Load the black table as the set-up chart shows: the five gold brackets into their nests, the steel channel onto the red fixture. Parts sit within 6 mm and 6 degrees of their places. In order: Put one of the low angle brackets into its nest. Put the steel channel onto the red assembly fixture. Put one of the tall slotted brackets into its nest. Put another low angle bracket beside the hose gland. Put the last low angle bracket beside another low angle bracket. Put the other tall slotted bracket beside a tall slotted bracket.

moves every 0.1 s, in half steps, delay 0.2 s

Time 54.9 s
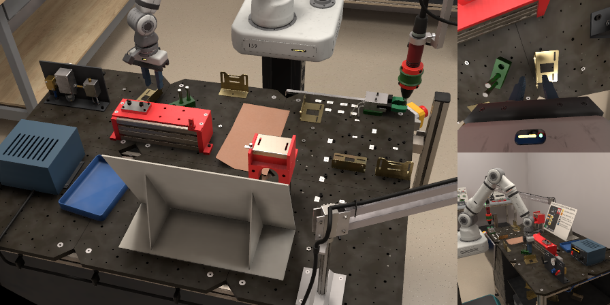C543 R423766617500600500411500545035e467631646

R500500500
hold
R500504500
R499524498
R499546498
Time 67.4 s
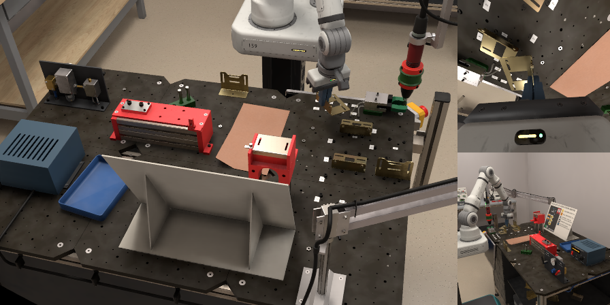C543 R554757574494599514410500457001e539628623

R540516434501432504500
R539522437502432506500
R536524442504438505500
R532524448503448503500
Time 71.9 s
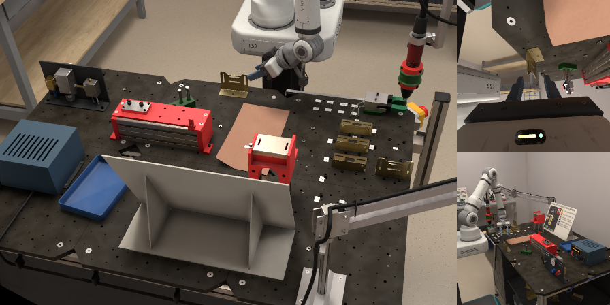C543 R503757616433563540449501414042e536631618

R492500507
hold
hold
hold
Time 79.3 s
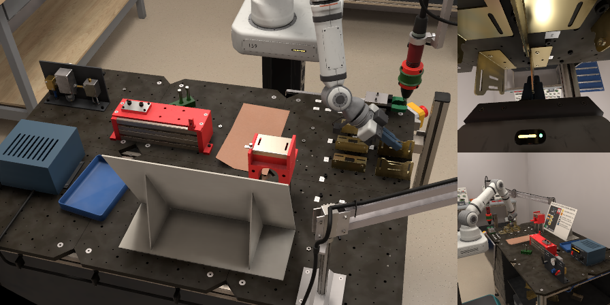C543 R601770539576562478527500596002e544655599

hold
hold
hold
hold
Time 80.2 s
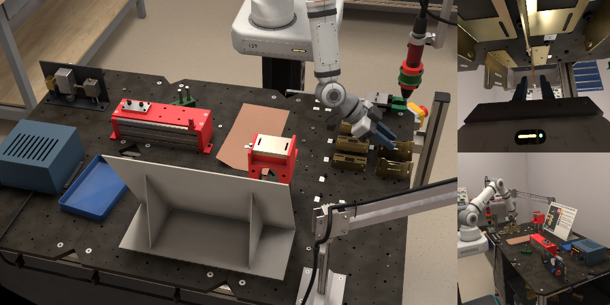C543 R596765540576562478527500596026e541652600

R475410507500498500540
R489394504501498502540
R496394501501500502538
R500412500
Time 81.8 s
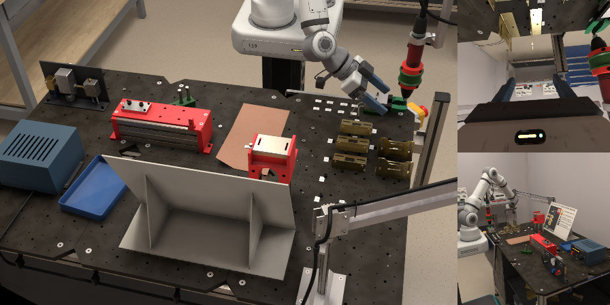C543 R588732542575562479527500596080e532629619

hold
hold
hold
hold
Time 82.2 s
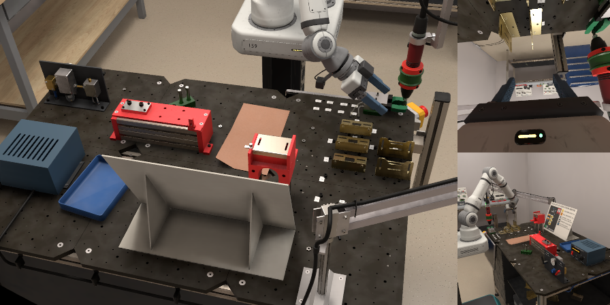C543 R588732542575562479527500596080e532629619

done
